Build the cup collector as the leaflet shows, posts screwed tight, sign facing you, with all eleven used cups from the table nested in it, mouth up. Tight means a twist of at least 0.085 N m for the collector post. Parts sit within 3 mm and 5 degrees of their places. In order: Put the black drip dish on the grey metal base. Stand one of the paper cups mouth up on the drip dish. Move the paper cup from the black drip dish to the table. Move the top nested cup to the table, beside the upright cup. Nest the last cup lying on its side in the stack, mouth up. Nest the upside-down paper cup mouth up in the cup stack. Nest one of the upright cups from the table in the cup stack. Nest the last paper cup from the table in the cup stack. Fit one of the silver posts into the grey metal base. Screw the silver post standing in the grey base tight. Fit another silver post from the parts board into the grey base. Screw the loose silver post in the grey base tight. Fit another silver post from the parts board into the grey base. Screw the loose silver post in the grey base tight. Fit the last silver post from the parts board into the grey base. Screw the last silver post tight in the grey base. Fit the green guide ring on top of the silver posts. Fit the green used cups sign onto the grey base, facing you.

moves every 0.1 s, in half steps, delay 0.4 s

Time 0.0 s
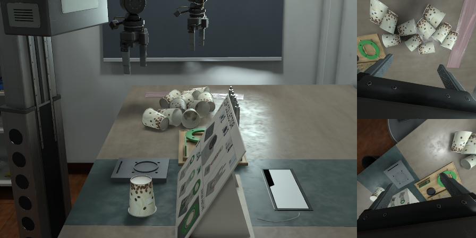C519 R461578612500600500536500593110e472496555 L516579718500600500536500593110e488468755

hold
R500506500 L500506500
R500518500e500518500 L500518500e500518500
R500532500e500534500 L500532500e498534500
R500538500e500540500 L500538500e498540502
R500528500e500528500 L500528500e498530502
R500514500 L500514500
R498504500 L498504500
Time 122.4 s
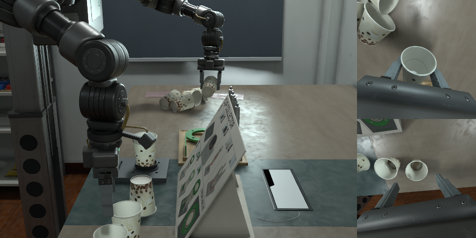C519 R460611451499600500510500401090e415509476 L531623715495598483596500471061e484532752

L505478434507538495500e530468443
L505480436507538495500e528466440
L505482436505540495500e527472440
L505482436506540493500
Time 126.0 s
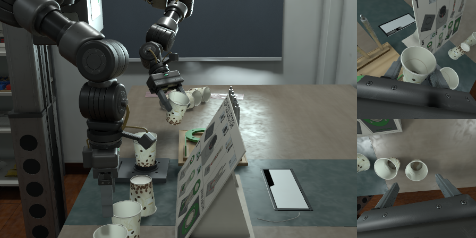C519 R460611451499600500510500401090e416509476 L495604587544564436418500443061e498530683

L451492461478506487500e450570474
L468496475485502493500e462550484
L486498489491502496500e479526492
L495498495e493510496
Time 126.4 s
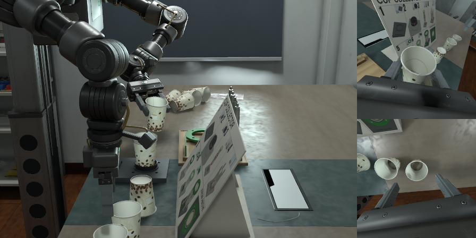C519 R460611451499600500510500401090e416509476 L479603574543544421412499452061e490549678

hold
hold
hold
L500506502e495510505
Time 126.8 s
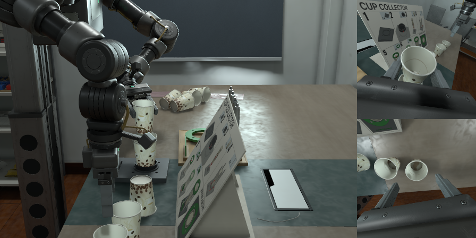C519 R460611451499600500510500401090e416509476 L471602568543532416411499454061e482560674

L500514502e487522512
L500526502e478536518
L500536500e469544520
L500548500e463550521
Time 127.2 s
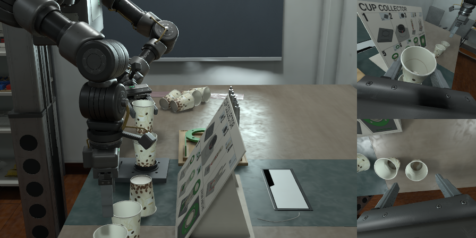C519 R460611451499600500510500401090e415509476 L471602568543531415411499455061e482561674

L500550500e461550521
L498544502e461548519
L500534502e464540517
L500522502e472530515
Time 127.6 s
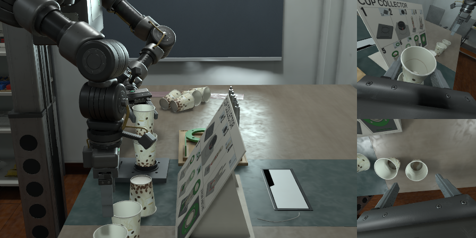C519 R460611451499600500510500401090e416509476 L471606568543531415411499455061e478566677

L500514502500500498526e480520510
hold
L500502500500500500500
hold
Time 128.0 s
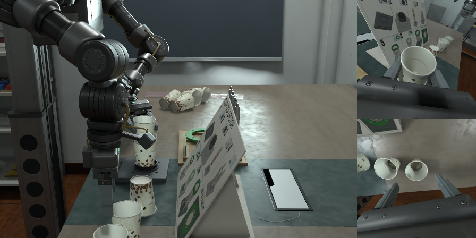C519 R460611451499600500510500401090e416509476 L471616568543531415411499454061e469577682

hold
hold
hold
hold
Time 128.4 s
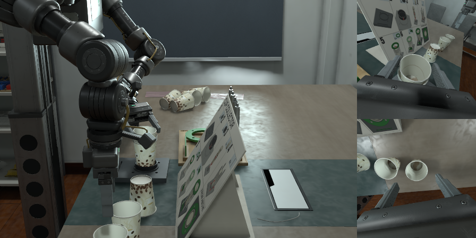C519 R460611451499600500510500401090e416509476 L471617568543531415411500454088e468578682

L496490507
L497482516e500506520
L505474527505498503500e505506538
L514472540511498506500e519492545
L534478552518496510500
L551488559526496513497
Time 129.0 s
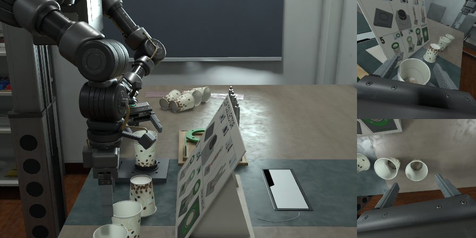C519 R460611451499600500510500401090e416509476 L471617568543531415411500454087e468578683

L565500562531494517500
L572504566533492519500
L574508568532488521500
L575508572532486521497
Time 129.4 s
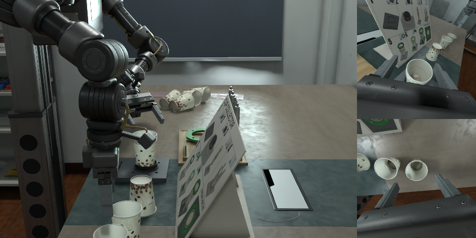C519 R460611451499600500510500401090e416509476 L474612576543539419412500453087e472576691

L573508574532486521500
L570508578532484521500
L565508581530480522500
L559508581528478524500
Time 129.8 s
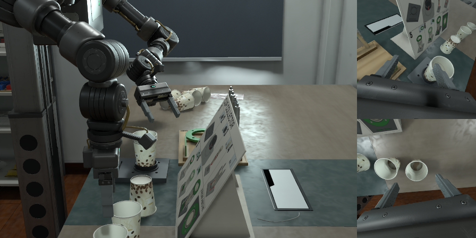C519 R460611451499600500510500401090e416509476 L489612590541563434415499447081e482567703

L555508583528478524500e531456486
L550506584526476524497e545430491
L544506586524474523496e551412500
L539506590524474523500e548406506
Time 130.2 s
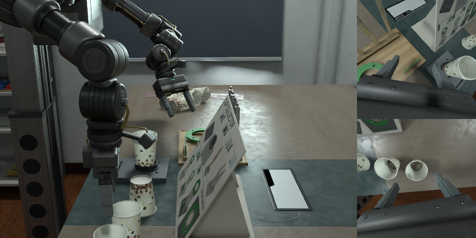C519 R460611451499600500510500401090e416509476 L502613604538578451421500439081e484564703

L534506593521472525500e540410514
L528506593518472524500e533412519
L523506597516470524500e527416526
L517504597514470523500e519430528
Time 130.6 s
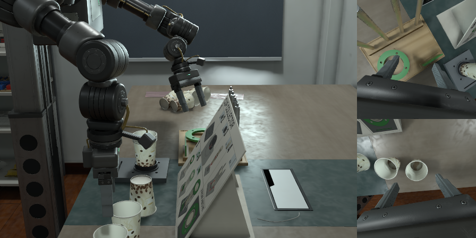C519 R460611451499600500510500401090e416509476 L513615623530591473434499425077e494547704

L512506600512468523500e511444535
L506506601510466520500e506454542
L502508602508466520500
L498506602506466520500
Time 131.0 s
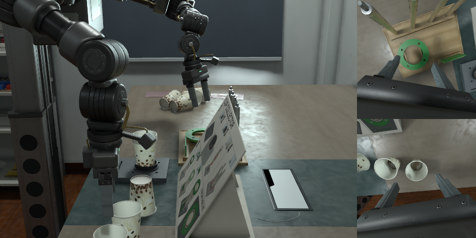C519 R460611451499600500510500401090e416509476 L518616640520597487448500414077e499534707

L493508603504466519500e489492565
L489508602503466517500e489482563
L487508604503464517500
L483510603501462516500
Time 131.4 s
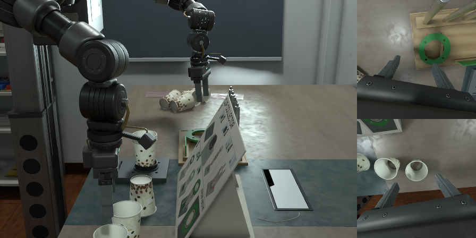C519 R460611451499600500510500401090e416509476 L520617660507600497470500405077e500525716

L481512604499462514500
L479512604500462512500
L479510604500462510500
L477510602498462510500
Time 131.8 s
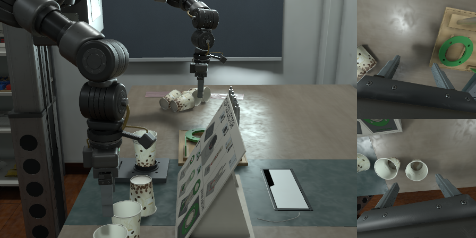C519 R460611451499600500510500401090e415509476 L517619683494600500497500400077e496523734

L475512601498462508500
L473514601496462507500
L477516595497464505500
L478522589497466504500e450504557
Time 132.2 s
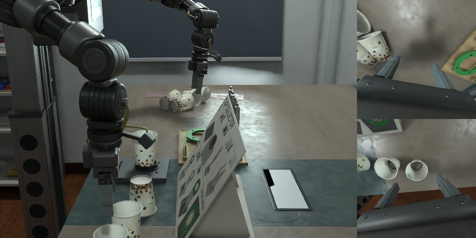C519 R460611451499600500510500401090e415509476 L513621704486599496524500403077e487525750

L480530569500472502500e461508539
L484536550500478502500e470516525
L489534524e486518509
L494526509500496500500e496514501
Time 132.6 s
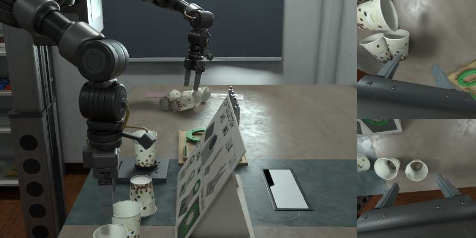C519 R460611451499600500510500401090e415509476 L508624724483598490549499413077e477526764

L496516501
hold
hold
hold
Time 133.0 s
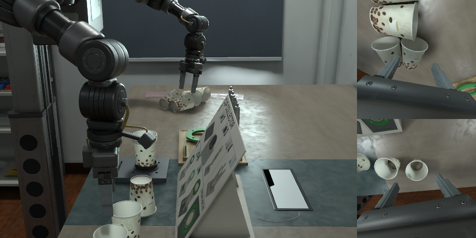C519 R460611451499600500510500401090e415509476 L505631733483598487559500420077e473529767

L500506500
L498514500
L495524497
L495530495500502500500
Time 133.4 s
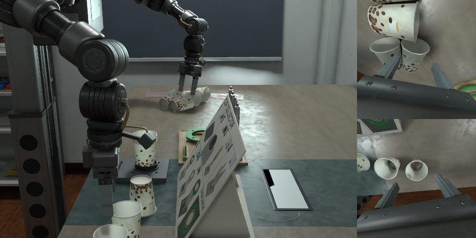C519 R460611451499600500510500401090e415509476 L505632733483598487560500420077e473530767

L495536493
L496534491500502500497
L496532491
L497528493
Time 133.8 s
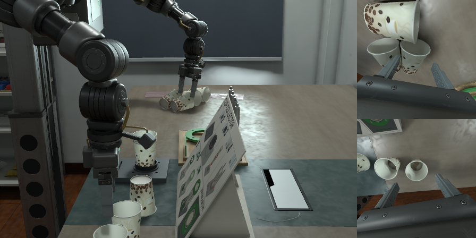C519 R460611451499600500510500401090e415509476 L504635733483598487560500420077e473531766

L497526493500500498497
L497524495
L498518498
L498512500
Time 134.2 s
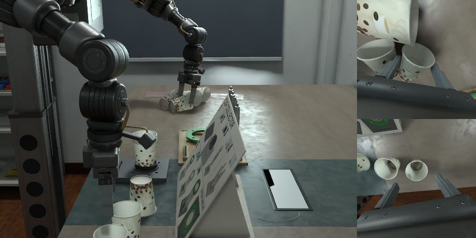C519 R460611451499600500510500401090e415509476 L503642731483598487559500419074e474536764

hold
hold
hold
L500500500500500500497
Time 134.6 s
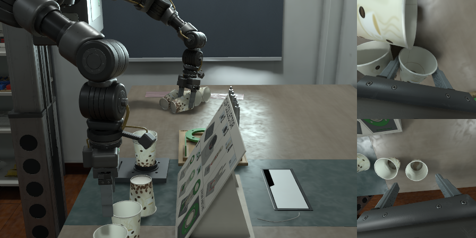C519 R460611451499600500510500401090e415509476 L503647730484598488559500419071e474539762

L500500500500500500496
hold
hold
hold
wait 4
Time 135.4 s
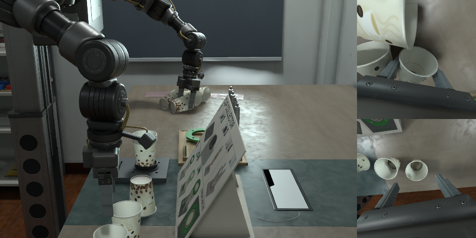C519 R460611451499600500510500401090e415509476 L503647730484598488559500419071e474539762

hold
L500500500500500500497
L500500500500500500496
L500500500500500500509
hold
L500500500500500500497
hold
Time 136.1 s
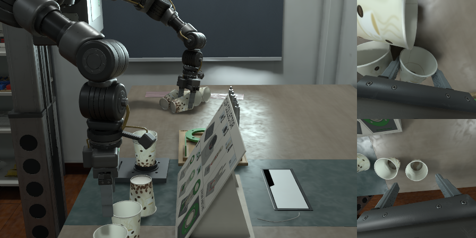C519 R460611451499600500510500401090e415509476 L503647730484598488559500419068e474539762

hold
hold
hold
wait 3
L500500500500500500497
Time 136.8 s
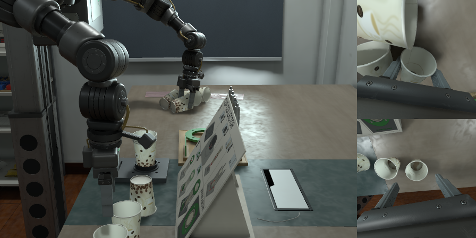C519 R460611451499600500510500401090e415509476 L503647730484598488559500419063e474539762

L500500500500500500496
L500500500500500500509
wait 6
L500492500
L500482500
L500466502
L500454502
L502446500
L500448500
L500460500
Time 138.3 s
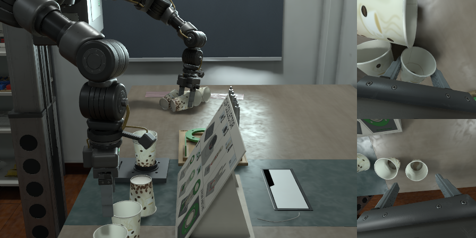C519 R460611451499600500510500401090e415509476 L503644730484598488559500419063e473537763

L500474500
L500486500
hold
hold
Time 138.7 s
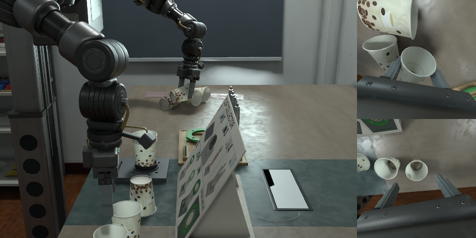C519 R460611451499600500510500401090e415509476 L503634730484598488559500419063e473532766

hold
L500496490500504500500
L500488478500508498500
L503476456503514496500e520484484
L505468438504520493500e530480475
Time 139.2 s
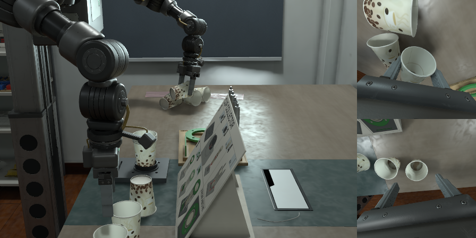C519 R460611451499600500510500401090e415509476 L503632730484598488559500419063e472530767

L507458418504526491500
L504456409504530489500
L506452401505532487500
L506456401505532487500
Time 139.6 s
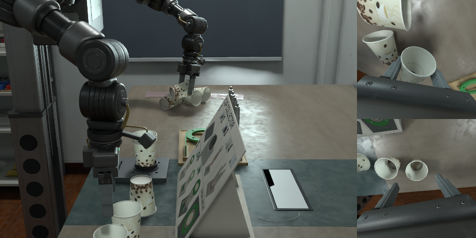C519 R460611451499600500510500401090e415509476 L503629724485598490553499415063e474529766

L506458399505532485500e550478433
L507462397504532482500e555462421
L504466399502532480500e549464420
L502468398500532480500e543470419
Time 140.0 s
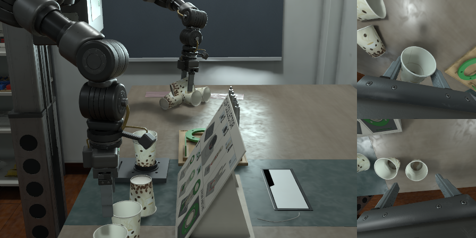C519 R460611451499600500510500401090e416509476 L505620705492600496534499406063e482525758

L498472398500532480500e537482418
L498474400498532479500e533476409
L498478402497532477500e529470410
L496482401497530477500
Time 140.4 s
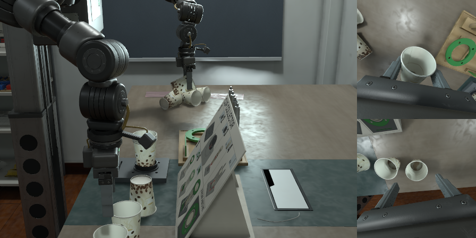C519 R460611451499600500510500401090e415509476 L506612685504600499511498401063e493519742

L493484403495530476500
L491486402493530476500
L487490403490530478500
L485494405490530478500
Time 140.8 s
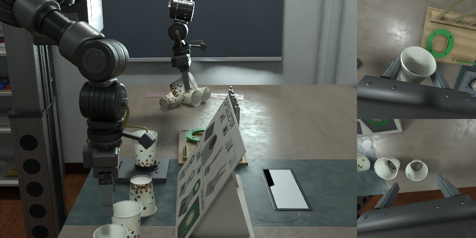C519 R460611451499600500510500401090e415509476 L505607662521598494486497401063e501513720

L482494407488528477500
L480496406487528475500e495518434
L476496407484528476500e493530445
Re500500500 L474496409484526476500e492544458
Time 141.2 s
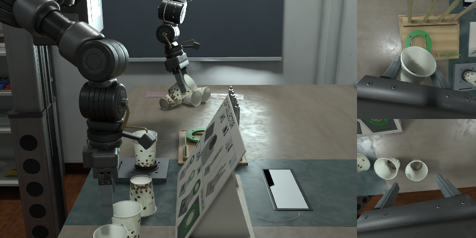C519 R460611451499600500510500401090e415509476 L503605642534593483465496406063e503515705

L469496410482526478500
L469494412482526478500
L465496411480526478500
L463494413480526480500e491534486
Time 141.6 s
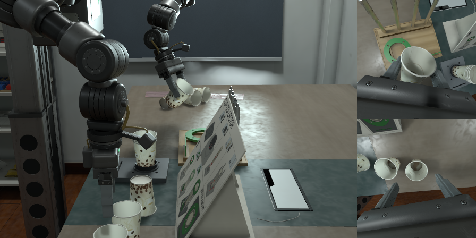C519 R460611451499600500510500401090e415509476 L499604625543585470449495414063e502519695

L460494414477524481500e493518482
L458494418477524481500e493510474
L457492420475522481500e492500458
L457492422475522483500e486500440
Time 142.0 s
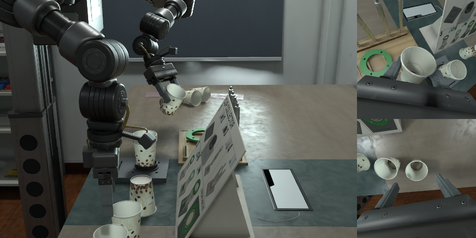C519 R460611451499600500510500401090e416509476 L493603607548573452434494425063e500528689

L457490422473520482500e478512430
L454490417471520482500e466540428
L455490419471518482500e457562438
L458490428473516484500e455574460
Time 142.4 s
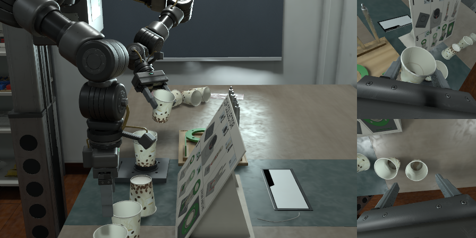C519 R460611451499600500510500401090e415509476 L484602590547558434422493438063e498532683

L466492446478512487500e462566478
L477494465486506491500e472548488
L489498483493504494500e485526495
L495498493496502499500
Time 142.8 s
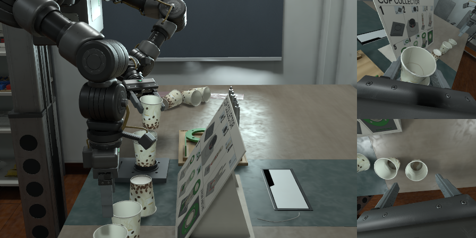C519 R460611451499600500510500401090e415509476 L475601574543540419414493450063e492539670

hold
hold
L500506502
L500514502e492524511
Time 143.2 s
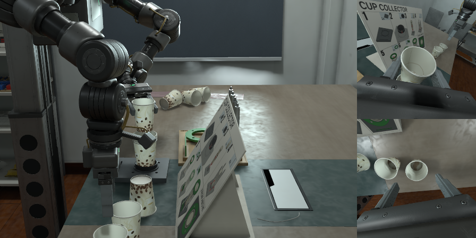C519 R460611451499600500510500401090e415509476 L471600567542531414411493455063e486549666

L500526502500498500500e483544521
L500536502e476556526
L500544502e470558527
L500548502498498502500e468558526
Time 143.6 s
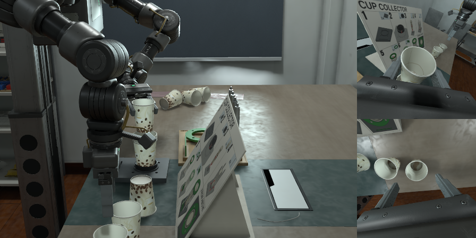C519 R460611451499600500510500401090e415509476 L471601567541530414411493455063e486549666

L500542502e469554524
L500534502e472546525
L500522502e478534520
L502514502500500500525e485522515
